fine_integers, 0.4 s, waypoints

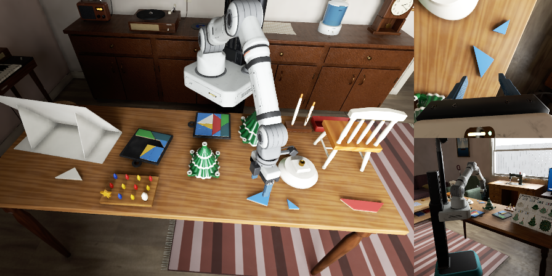R 421 560 91, 4 6 -100, 49 87 7, 71. Base. Camera 890 721 774, -53 -47 -71, -68 74 2
42078,55997,9135,7984,30113,1083,7140,0,0,0

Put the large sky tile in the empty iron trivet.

40892,58559,1570,6312,30796,11,7139,4,1,0
